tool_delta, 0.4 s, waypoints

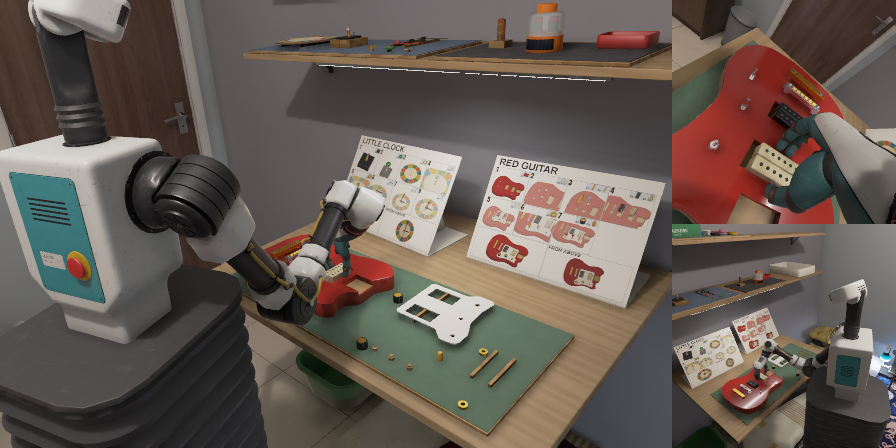R -49 657 1172, 0 100 0, -71 0 71, 44, tips 15 16 125, 24 75 126, 7 75 126, -10 43 56, -22 42 51. Base. Camera 1504, -3 41 91, 100 8 0

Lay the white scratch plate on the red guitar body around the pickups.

R495488455498497508517t500492500i500509500m500509500r500498507l500498504 B500500500
